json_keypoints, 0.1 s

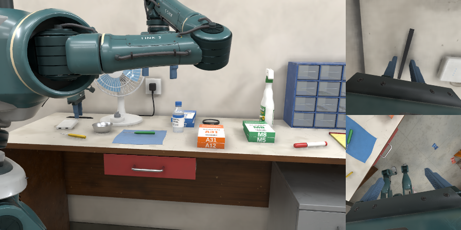R 380 -172 395, 0 0 -100, 0 -100 0, 110. L 528 593 124, 10 7 -99, -80 -58 -12, 34. Base. Camera -247 -827 469, 71 67 -22, 69 -72 1
{"right": {"points": [379.7, -171.5, 514.6, 379.7, -106.5, 394.5, 379.7, -236.5, 394.6]}, "left": {"points": [516.5, 584.7, 243.4, 506.6, 577.2, 121.0, 549.7, 608.4, 127.4]}, "base": [0.0, 0.0, 0.000]}

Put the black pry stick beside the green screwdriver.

{"right": {"points": [379.6, -171.6, 514.6, 379.7, -106.6, 394.5, 379.7, -236.6, 394.6]}, "left": {"points": [515.7, 584.7, 241.3, 506.0, 577.1, 119.0, 549.1, 608.4, 125.4]}, "base": [0.1, -0.2, 0.000]}
